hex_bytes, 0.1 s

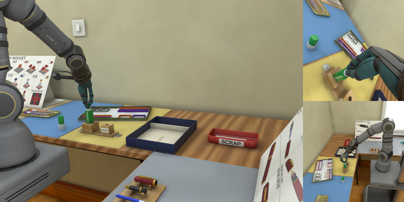R -260 261 1007, 0 100 0, 9 0 100, 3, tips 13 30 104, 18 44 106, 3 48 105. Base. Camera 1117, -1 25 97, 100 4 0

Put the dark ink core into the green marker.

8008008008017FF7F1F0F8017EF80280180E802800814801800800800
